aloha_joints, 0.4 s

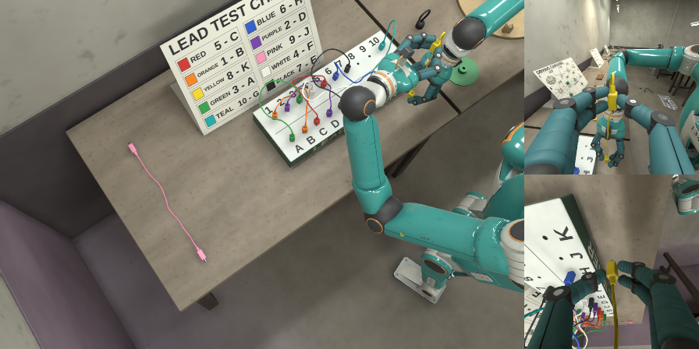R joints 84 58 -73 118 77 -62 -78, 437 -59 100, 15 34 -93, -92 39 0, 15, tips 0 -16 144, 12 16 146, -12 17 146. L joints 60 19 1 102 101 -86 56, 441 -14 373, -17 -98 -14, -99 17 0, 9, tips 0 15 145, 12 -11 147, -12 -11 147. Torso joints 456. Base. Camera 326 696 1351, 21 -24 -95, -77 -64 0
[1.054, 0.335, 0.022, 1.788, 1.764, -1.508, 0.976, 0.07, 0.000, 0.015, 0.145, 0.012, -0.011, 0.147, -0.012, -0.011, 0.147, 1.473, 1.011, -1.271, 2.058, 1.344, -1.090, -1.353, 0.12, 0.000, -0.016, 0.144, 0.012, 0.016, 0.146, -0.012, 0.017, 0.146, 0.456, 0.000, 0.000, 0.000]

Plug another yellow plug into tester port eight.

[1.054, 0.335, 0.022, 1.788, 1.764, -1.508, 0.976, 0.00, 0.000, 0.005, 0.141, 0.012, -0.001, 0.143, -0.012, -0.004, 0.144, 1.473, 1.011, -1.271, 2.058, 1.344, -1.091, -1.353, 0.03, 0.000, -0.010, 0.145, 0.012, 0.010, 0.147, -0.012, 0.011, 0.147, 0.456, 0.000, 0.000, 0.000]
